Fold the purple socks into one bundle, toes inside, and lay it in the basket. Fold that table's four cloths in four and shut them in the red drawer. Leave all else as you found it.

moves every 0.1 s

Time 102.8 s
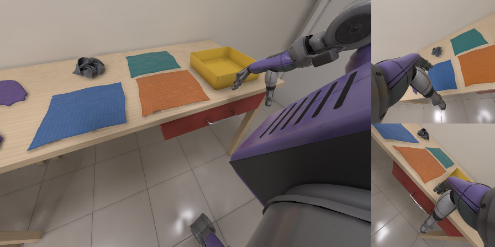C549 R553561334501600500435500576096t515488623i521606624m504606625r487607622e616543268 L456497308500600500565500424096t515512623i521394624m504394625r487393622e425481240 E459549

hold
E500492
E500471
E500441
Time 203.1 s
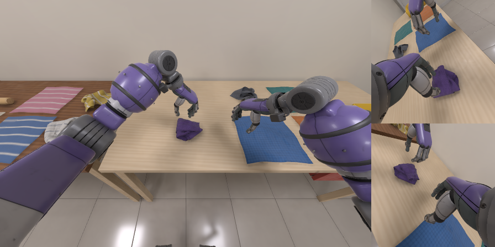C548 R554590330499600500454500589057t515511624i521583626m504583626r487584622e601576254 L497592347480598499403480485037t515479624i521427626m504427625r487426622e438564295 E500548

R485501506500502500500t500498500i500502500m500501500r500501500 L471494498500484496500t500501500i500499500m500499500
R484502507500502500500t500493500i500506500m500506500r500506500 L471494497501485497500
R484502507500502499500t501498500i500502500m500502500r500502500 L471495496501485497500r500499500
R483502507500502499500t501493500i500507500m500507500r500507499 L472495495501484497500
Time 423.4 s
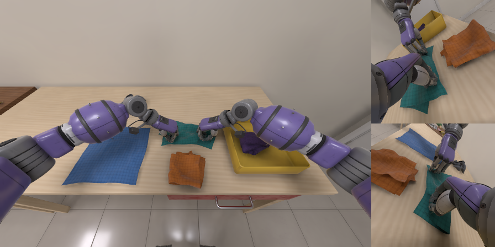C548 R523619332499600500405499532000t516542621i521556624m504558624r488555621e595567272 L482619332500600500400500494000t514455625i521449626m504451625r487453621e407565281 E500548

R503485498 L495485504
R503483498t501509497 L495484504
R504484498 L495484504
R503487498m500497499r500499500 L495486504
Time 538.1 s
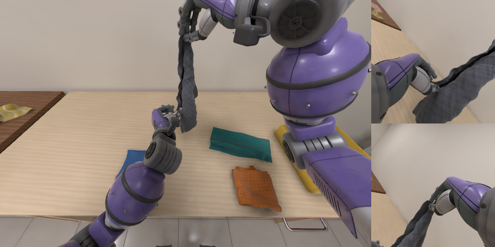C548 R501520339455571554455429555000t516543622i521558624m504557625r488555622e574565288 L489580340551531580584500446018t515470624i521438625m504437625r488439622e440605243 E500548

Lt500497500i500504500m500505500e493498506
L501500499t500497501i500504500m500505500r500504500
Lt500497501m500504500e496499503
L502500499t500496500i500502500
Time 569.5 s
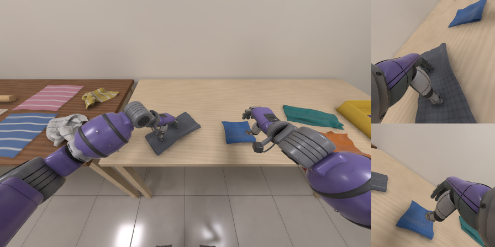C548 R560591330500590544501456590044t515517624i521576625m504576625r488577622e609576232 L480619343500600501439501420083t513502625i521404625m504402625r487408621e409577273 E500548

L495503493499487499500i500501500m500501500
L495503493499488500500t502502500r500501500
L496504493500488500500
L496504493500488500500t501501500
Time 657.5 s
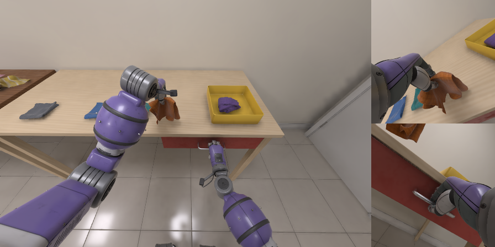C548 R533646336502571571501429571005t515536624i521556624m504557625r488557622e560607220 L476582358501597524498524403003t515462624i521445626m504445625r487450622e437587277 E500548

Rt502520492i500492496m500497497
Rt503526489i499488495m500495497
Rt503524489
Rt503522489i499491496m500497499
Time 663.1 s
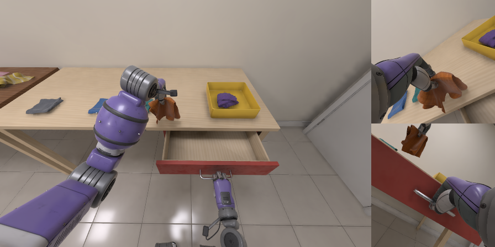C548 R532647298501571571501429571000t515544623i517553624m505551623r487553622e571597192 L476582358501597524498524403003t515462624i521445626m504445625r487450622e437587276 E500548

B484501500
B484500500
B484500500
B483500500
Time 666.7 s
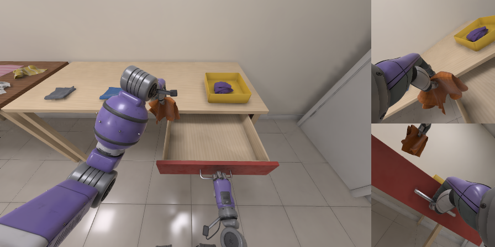C548 R532647298501571571501429571000t515544623i517552624m504550623r488552622e571597193 L476582358501597524498524403003t515462624i521445626m504445625r487450622e437587277 E500548

hold
hold
hold
hold
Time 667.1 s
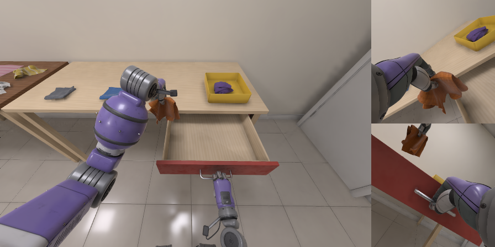C548 R532647298501571571501429571000t515544623i517552624m504550623r487552622e571597193 L476582358501597524498524403003t515462624i521445626m504445625r487450622e437587277 E500548

hold
hold
hold
hold
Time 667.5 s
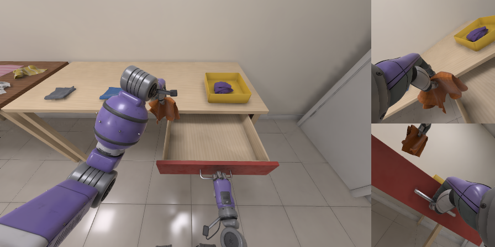C548 R532647298501571571501429571000t515544623i517552624m504550623r488552622e571597193 L476582358501597524498524403003t515462624i521445626m504445625r487450622e437587277 E500548

R500499497
R500499495
R500499492
R500499490
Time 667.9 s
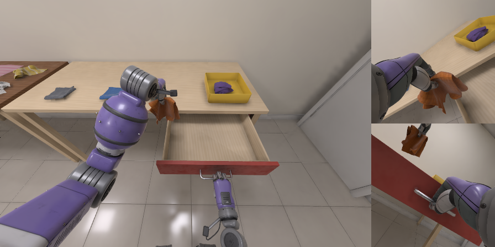C548 R532647298501570571501429570000t515545622i517553624m504551623r487553622e572597193 L476582358501597524498524403003t515462624i521445626m504445625r487450622e437587277 E500548

R500499500500500500500
hold
hold
hold
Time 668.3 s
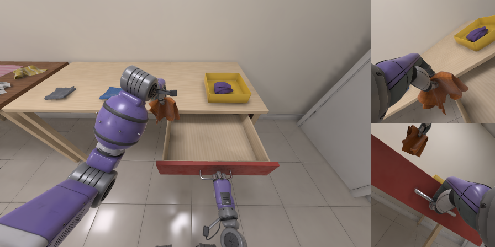C548 R532648298501570571500429570000t515545622i517553624m504550623r488551621e572597193 L476582358501597524498524403003t515462624i521445626m504445625r487450622e437587277 E500548

hold
hold
hold
hold
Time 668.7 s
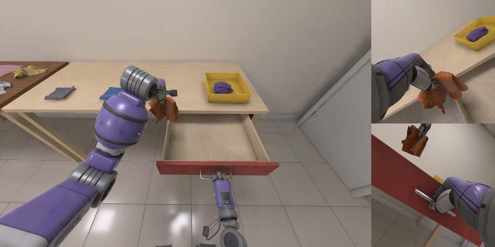C548 R532648298501570571500429570000t515544622i517553624m504550623r488551621e572597193 L476582358501597524498524403003t515462624i521445626m504445625r487450622e437587277 E500548

hold
hold
hold
hold
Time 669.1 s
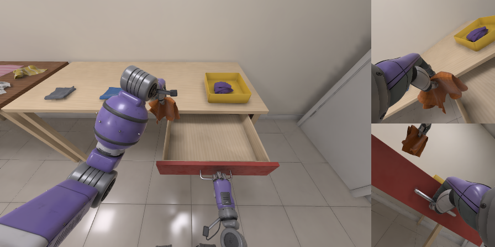C548 R532648298501570571500429570000t515544622i517553624m504550623r488551621e572597193 L476582358501597524498524403003t515462624i521445626m504445625r487450622e437587277 E500548

hold
hold
hold
hold
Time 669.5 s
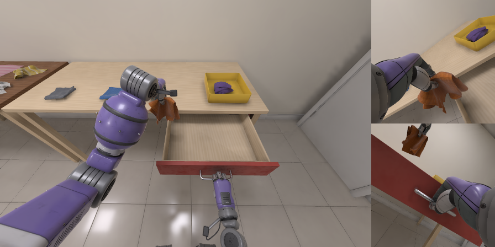C548 R532648298501570571500429570000t515544622i517553624m504550623r488551621e572597193 L476582358501597524498524403003t515462624i521445626m504445625r487450622e437587277 E500548

R500498499
R500498496
R500498494
R500498492
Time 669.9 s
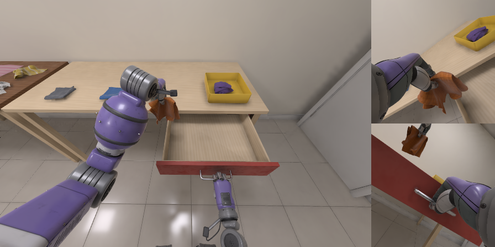C548 R532648297501570571501429570000t515545622i517553624m504550623r488552622e572597193 L476582358501597524498524403003t515462624i521445626m504445625r487450622e437587277 E500548

R500498490
R500498489r501495498
R500498488
R500498488
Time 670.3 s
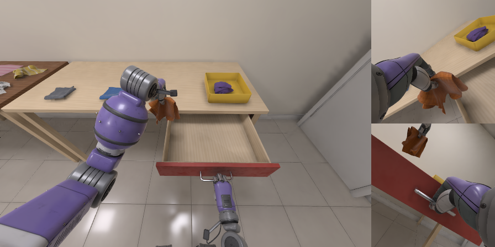C548 R532648295501570571501429570000t515545622i517553624m504551623r488552622e573596192 L476582358501597524498524403003t515462624i521445626m504445625r487450622e437587277 E500548

R500498488
R500498488
R500498488
R500498488
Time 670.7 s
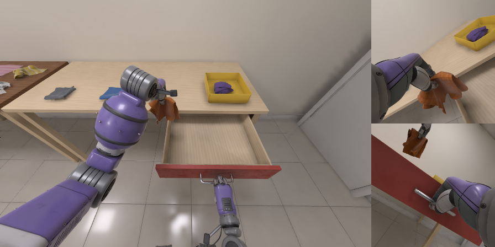C548 R532647293501570571500429570000t515545622i517553624m504551623r488552622e573595190 L476582358501597524498524403003t515462624i521445626m504445625r487450622e437587277 E500548

R500498488
R500498488t504525487
R500498488
R500498488
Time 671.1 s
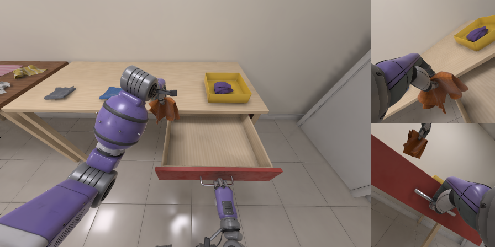C548 R532647291501570571501429570000t515545622i517553624m504551623r488552622e574594189 L476582358501597524498524403003t515462624i521445626m504445625r487450622e437587277 E500548

R500498487
R500498487r501494497
R500498488
R500498489
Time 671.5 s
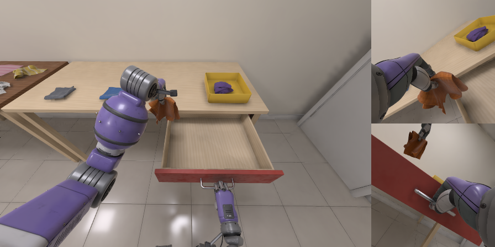C548 R532647288501570571501429570000t515545622i517553624m504551623r488552622e574593188 L476582358501597524498524403003t515462624i521445626m504445625r487450622e437587277 E500548

hold
hold
hold
R500497496499501500500t502513494i502492497m500498499r500497499
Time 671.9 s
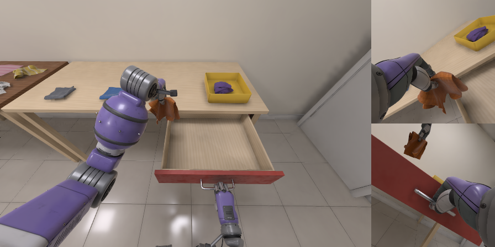C548 R532647287501570571500429570000t515545622i517553624m504551623r488552622e575593188 L476582358501597524498524403003t515462624i521445626m504445625r487450622e437587277 E500548

R500496497t501500500i500499500m500499500r500499500
Rt500499500i499501500m500501500r500501500
R500498497500501500500t500500499i499502500m500502500r500502500
Rt500501499i499502500m500503500r500502499
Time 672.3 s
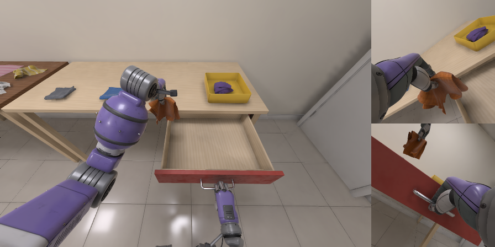C548 R532647288502571571501429571000t515540624i517555625m504552624r488554623e574593187 L476582358501597524498524403003t515462624i521445626m504445625r487450622e437587277 E500548

Rt500500499i499503500m500503500r500503499
Rm500503499r501503499
Rt500500499i500501500
hold
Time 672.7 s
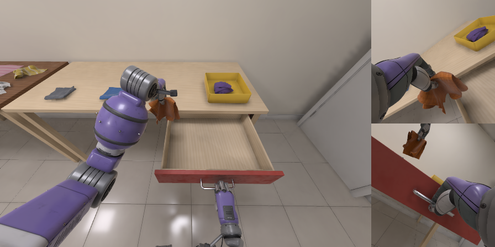C548 R532647287502571571502429571002t515539623i516557625m504556623r488558622e574593187 L476582358501597524498524403003t515462624i521445626m504445625r487450622e437587277 E500548

Rt500497500i500502500m500502500r500503500
Rt500492501i501504500m500504501r500507500
Ri503505501m500505502r499506500
Rr499503500
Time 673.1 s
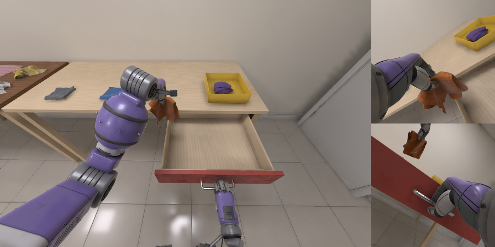C548 R532647287502571571502429571014t515533623i518562625m504561625r488565622e574593187 L476582358501597524498524403003t515462624i521445626m504445625r487450622e437587277 E500548

Rt500495501i503504500m500504501r499502500
Rt500495501i502504500m500504500r500502500
hold
Rm500502500
Rt500498500i500502500m500503500r500502500
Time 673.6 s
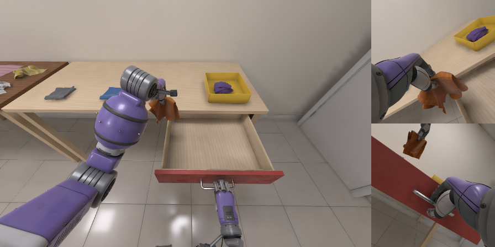C548 R532647287502571571502429571025t515527624i521567625m504567625r488568622e574593187 L476582358501597524498524403003t515462624i521445626m504445625r487450622e437587277 E500548

Rt500498500i500502500r500502500
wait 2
R500499499 L501501500
R499496492 L506504498499500500500
R499492485t500498500i500501500m500501500r500501500 L513508496e501499501
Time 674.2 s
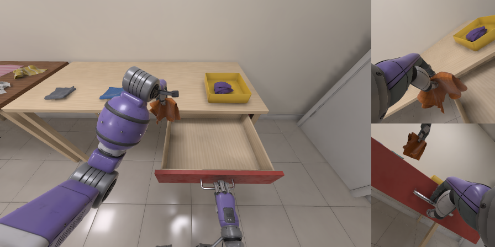C548 R532646286502571570502430571027t515526624i521568625m504568625r488568622e574592186 L477583358501597524498524403003t515462624i521445626m504445625r487450622e438588277 E500548

R500484483 L521513493498500500500e497497503
R502477485t500498500i500502500m500502500r500502500 L526517491497500500500e500497503
R506471492 L529521489496500500500e502498503
R512469500501500500500t500498500i500502500m500502500r500502500 L529522488496500500500e504499502
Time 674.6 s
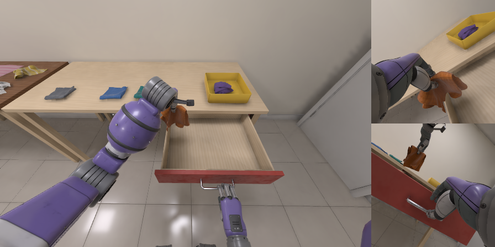C548 R534635280502571570502430571031t515524624i521570625m504570625r488571622e577586179 L488591353500598519498519402003t515462624i521445626m504445625r487450622e438587278 E500548

R517471505r500502500 L525522488496500500500e502499502
R520473508t500497500i500502500m500502500r500502500 L522520488497500500500e503500501
R522478513499500500500r500502500 L518518488497500500500e505503498
R523481518497500500500t500497500i500503500m500502500r500502500 L515517488497501500500
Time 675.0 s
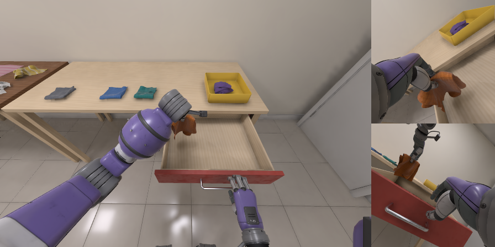C548 R543624284502572570502430572036t514521624i521572625m504572625r488573622e584580177 L497600348500599514498514401003t515462624i521445626m504445625r487450622e440587278 E500548

R523485524496500500500m500502500 L512515490497500500500
R523486528496500500500t501498500i500502500m500503500r500502500 L511513490497500499500
R522487530497500500500 L510512491497500499500
R522487531496501500500t500498500i500502500m500502500r500502500 L507512491497500500500
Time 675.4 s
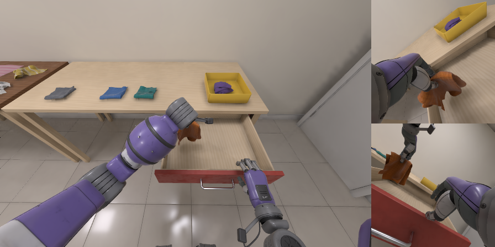C548 R552619296501576566501434576041t515519624i521575625m504575625r488575622e590580183 L502606344501599510498510401003t515462624i521445626m504445625r487450622e443589276 E500548

R522487530493501500500 L505512491497500500500
R521487529491500500500t500498500i500502500m500501500r500502500e541485545 L504511492498500500500
R520487529489500500500 L504510492498500500500
R519488530488500500500t500498500i500502500m500502500r500502500 L503510493
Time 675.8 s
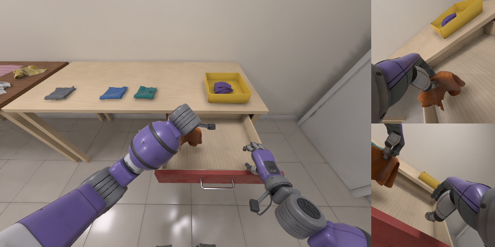C548 R560614307501583556502444583044t515517624i521577625m504576625r488577622e606575201 L503610340500600507498507400003t515462624i521445626m504445625r487450622e444591273 E500548

R519488531488500500500 L503510493498500500500
R519489531488501500500t500498500i500502500m500502500r500502500 L502510493
R518489530488501501500 L502509494498500500500
R517489530488500501500 L502508495
